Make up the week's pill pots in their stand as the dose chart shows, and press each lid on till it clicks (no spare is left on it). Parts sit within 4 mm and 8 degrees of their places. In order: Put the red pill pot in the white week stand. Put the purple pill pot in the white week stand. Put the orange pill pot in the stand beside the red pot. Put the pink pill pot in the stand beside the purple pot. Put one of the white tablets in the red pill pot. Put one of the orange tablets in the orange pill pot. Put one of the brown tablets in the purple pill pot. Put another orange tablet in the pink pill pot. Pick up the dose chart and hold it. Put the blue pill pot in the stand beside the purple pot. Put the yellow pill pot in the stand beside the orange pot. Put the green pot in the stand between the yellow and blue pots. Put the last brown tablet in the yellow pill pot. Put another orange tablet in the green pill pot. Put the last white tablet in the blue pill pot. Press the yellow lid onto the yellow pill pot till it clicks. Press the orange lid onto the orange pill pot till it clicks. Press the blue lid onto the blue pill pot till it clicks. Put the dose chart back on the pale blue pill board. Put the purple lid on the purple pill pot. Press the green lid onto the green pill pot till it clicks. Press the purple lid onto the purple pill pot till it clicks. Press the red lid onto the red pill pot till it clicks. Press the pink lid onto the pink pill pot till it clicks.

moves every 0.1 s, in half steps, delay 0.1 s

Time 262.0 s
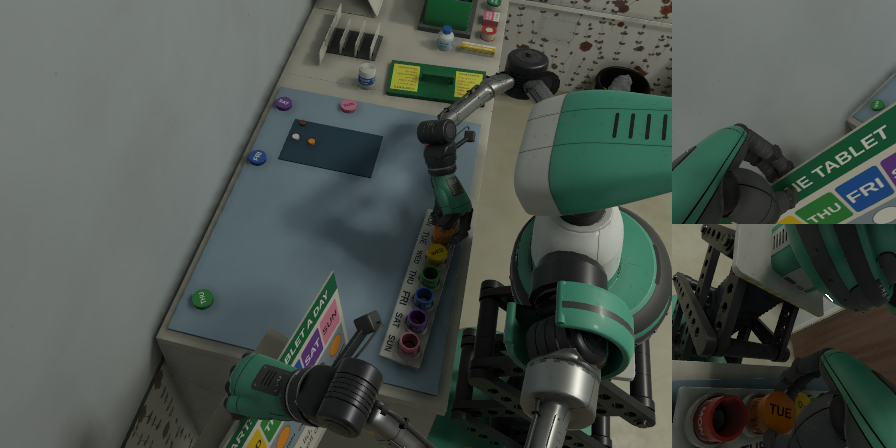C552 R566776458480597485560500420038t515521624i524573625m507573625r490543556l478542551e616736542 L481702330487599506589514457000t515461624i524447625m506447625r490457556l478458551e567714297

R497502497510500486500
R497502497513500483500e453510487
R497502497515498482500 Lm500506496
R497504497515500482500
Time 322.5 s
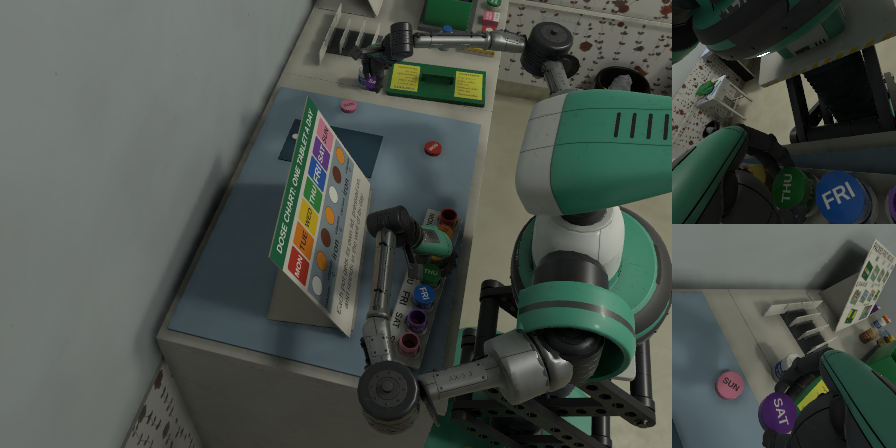C552 R531763566500600500470500596038t515521624i524573625m507574625r489543556l478542551e624720543 L557779431502600501404502471035t515479624i525429625m505428625r490457556l478458551e528737345

Lt502475493i498514497
Lm501511497
L499504498t501476494
L499494498t501482496i499510498m500508498
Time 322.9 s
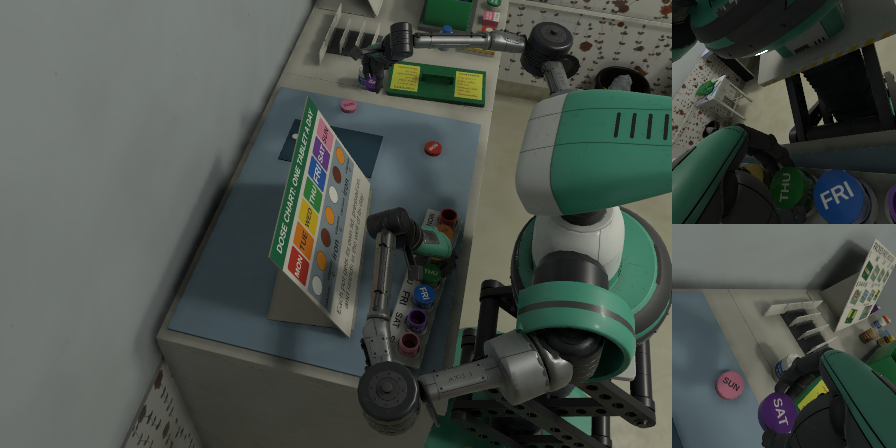C552 R530763566500600500470500596038t515521625i524573625m507574625r489543556l478542551e624720543 L557779431502600501404502471036t516479624i524429625m506429625r490457556l478458551e528737345

L500494500t500494499i500503499m500503499
L500494500t501500500i500499500m499500500
Rt501510498i499496500m499496499 Lt500501500m500499500
Lt500501500i500498500m500498500
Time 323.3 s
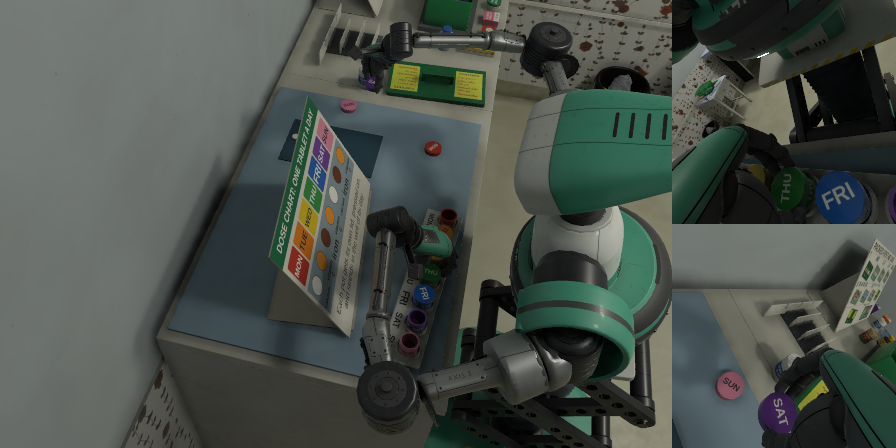C552 R530763566500600500470500596038t515521625i524573625m507574625r489543556l478542551e624720543 L557778431502600501404502471038t516481624i525428625m505428625r490457556l478458551e528737345

L500498500t500502500i500498500m500498500
Lt500505500i500494500m500494500r500501501l500501501
Li499495500r500500503l500500503
Lt499503500m501497500r500501504l501502505
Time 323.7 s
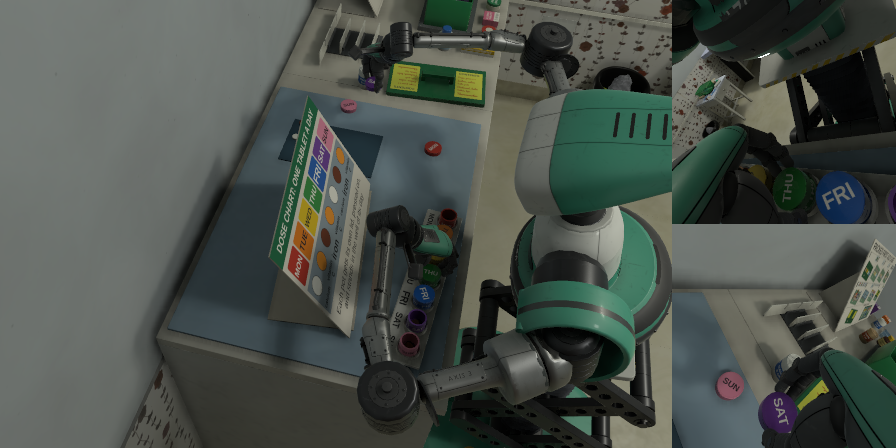C552 R530763566500600500470500596038t516521625i523574625m506574625r489543556l478542551e624720543 L557778431502600501404502471044t516484624i525424625m505424625r490457556l478459551e528737345

Lt499500500m501499500r500504505l500501503
Lr500502505l501502503
R500498494500498500500 Lr500501505l501501503
R500490466500490500500
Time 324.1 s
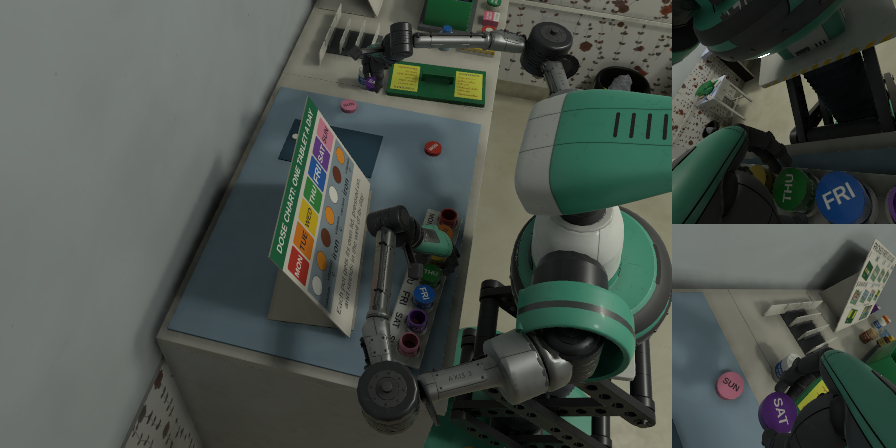C552 R530763566500600500470500596038t516521625i523574625m506574625r489543556l478542551e624720543 L557778431502600501404502471050t515486624i524421625m506421625r490460562l478460556e528737345

R498480437500480500500 Lr500500502l500500502
R498474418500470500500
R498474413500464500500
R498476418498460501500t499510498i499494499m501494498
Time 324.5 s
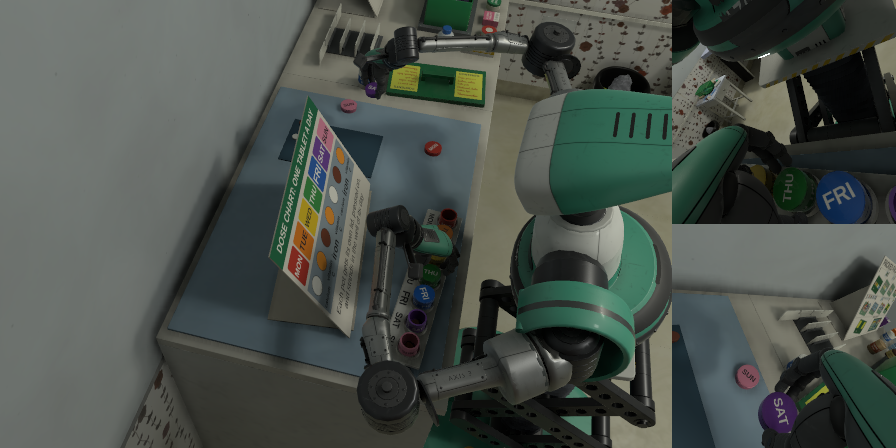C552 R530760554500600500458500591038t516521625i523574625m506574625r489543556l478542551e625720543 L557778431502600501404502471050t515486624i524421625m506421625r490460566l478461559e528737345

R498478424497460499500t499512498
R497478429497460499500t500513497i499493499m500493498
R498480430500460500500t500511498i500495499m500494499
R499480434500462500500t501512498i499494499
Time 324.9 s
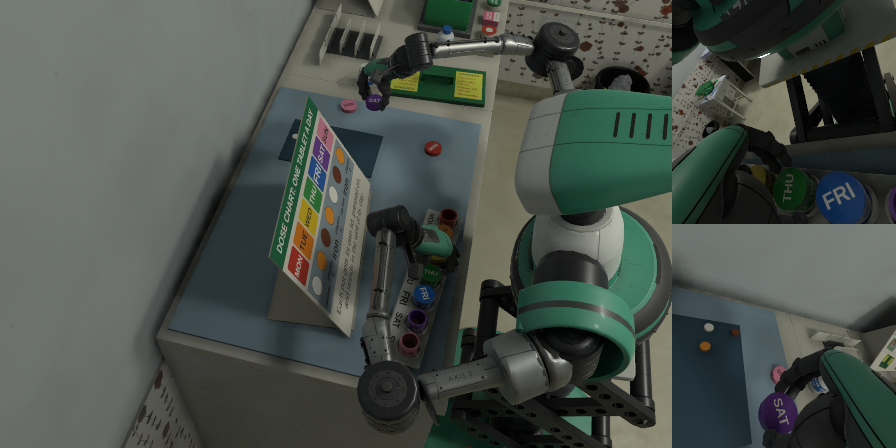C552 R529755538500600500434500575038t515521625i523573625m507574625r489543556l478542551e627720543 L557778431502600501404502471050t515486624i524421625m506421625r490460566l478461559e528737345

R498480437498462501500t501511498i499495499
R496482437498460501500t501509498m500495498
R497482439498460501500t501511498
R499482439498462501500t500510498i500496499m500495499
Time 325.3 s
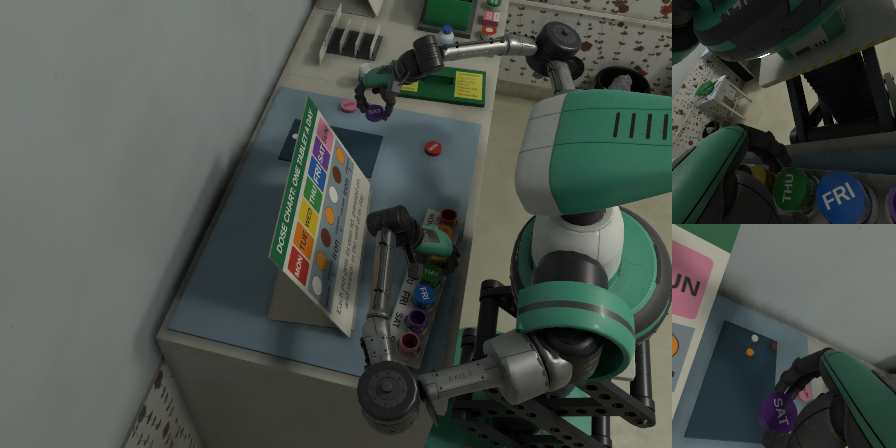C552 R529751526500600500417500556038t515521624i523574625m507574625r489543556l478542551e628720543 L557778431502600501404502471050t515486624i524421625m506421625r490460566l478461559e528737345

R499482439500462500500t500513498i500495499m500494499
R499482439500460500500t500511498m500495499
R499482439497460499500e487488500
R498482437497462499500e487484498
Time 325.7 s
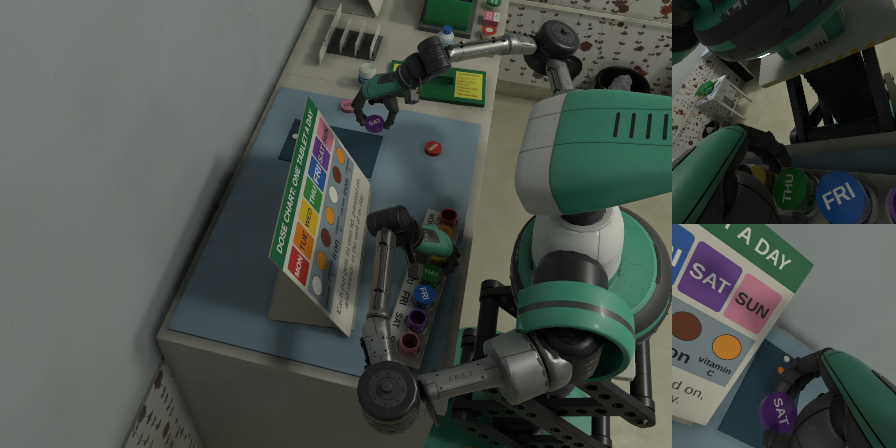C552 R528747511500600500404500527038t515521624i524573625m507574625r489543556l478542551e626719543 L557778431502600501404502471050t515486624i524421625m506421625r490460566l478461559e528737345

R498480437498462501500t501512497i499494499m500494498e482482498 Le500496500
R498482435500460500500t501511498i499495499
R497480433500460500500
R497480427498462501500t501512498i499494499
